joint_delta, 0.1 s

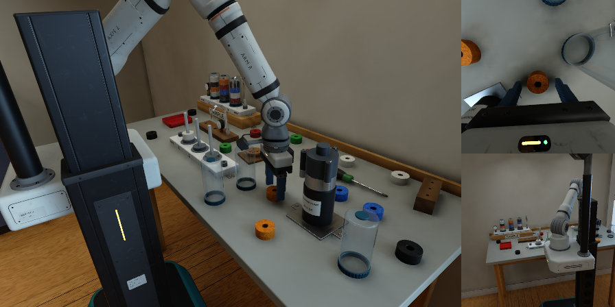R joints 130 45 107 0 29 -25, -269 -398 30, 1 1 -100, 96 -26 1, 70. Torso joints 537. Base. Camera -808 3 465, 80 -41 -44, -48 -88 -6

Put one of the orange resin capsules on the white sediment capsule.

R500510498500491500500 B500500500
